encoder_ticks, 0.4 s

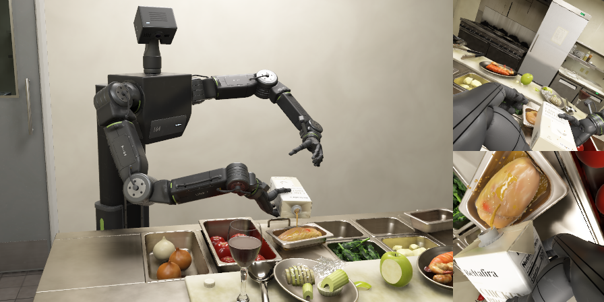R joints 29 13 -26 85 60 -65 142, 596 0 112, 46 89 3, -6 6 -100, 53, tips 15 8 105, 18 74 105, 3 74 106, -11 74 102, -23 67 92. L joints 104 54 -139 83 -153 -44 -47, 556 204 209, -24 -90 -37, -97 26 0, 81, tips 12 11 103, 17 -89 104, 3 -90 105, -11 -90 102, -24 -88 86. Torso joints 841. Camera 1177 -1268 572, -52 82 -22, 84 54 2
2380,2195,1756,3018,2733,1313,3659,53,15,8,105,18,74,105,3,74,106,-11,74,102,-23,67,92,3235,2662,467,2991,310,1545,1514,81,12,11,103,17,-89,104,3,-90,105,-11,-90,102,-24,-88,86,841

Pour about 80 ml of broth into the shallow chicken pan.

2375,2198,1752,3026,2727,1325,3640,40,13,20,104,18,67,105,3,60,105,-11,72,102,-23,67,92,3235,2663,467,2992,310,1545,1514,81,13,11,103,17,-89,104,3,-89,106,-11,-90,102,-24,-87,86,841
